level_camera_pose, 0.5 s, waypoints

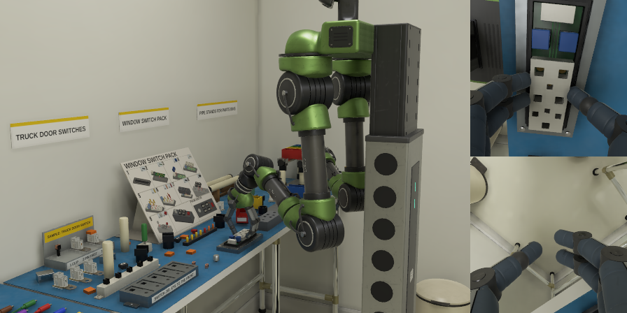R 401 548 2086, 0 100 0, -91 0 -41, 13, tips 0 -15 146, 12 14 147, -12 15 147. L 17 516 1651, 4 100 -1, -89 4 46, 35, tips 0 27 145, 12 -25 146, -12 -25 146. Base. Camera 545, 0 16 99, 100 1 0
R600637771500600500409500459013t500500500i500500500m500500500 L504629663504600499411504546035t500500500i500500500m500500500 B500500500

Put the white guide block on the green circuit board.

R600637771500600499409500459013 L504629663503600499412503547044t500505500i500495500m500495500 B500499500
